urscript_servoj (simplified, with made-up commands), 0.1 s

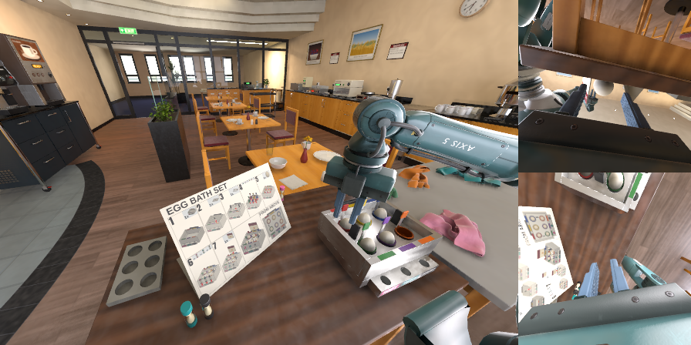R joints 115 76 -92 127 -71 104 -70, 322 -305 314, -1 1 -100, -84 -54 1, 22. L joints 50 64 -119 61 14 90 -155, 308 339 21, 7 -100 -6, 100 7 1, 62. Torso joints 430. Base. Camera 115 -30 583, 82 -29 -49, -33 -94 0
right: servoj([2.0112, 1.3331, -1.6096, 2.2172, -1.2354, 1.8178, -1.2171])
right: rq_move(204)
left: servoj([0.8806, 1.1130, -2.0697, 1.0694, 0.2512, 1.5750, -2.6973])
left: rq_move(110)
set_torso([0.430])
set_base([0.000, 0.000, 0.0000])

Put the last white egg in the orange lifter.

right: servoj([2.0126, 1.3328, -1.6086, 2.2162, -1.2335, 1.8196, -1.2171])
left: servoj([0.8668, 1.1188, -2.0223, 1.1512, 0.2313, 1.4973, -2.6855])
set_torso([0.429])
set_base([0.000, 0.000, -0.0001])
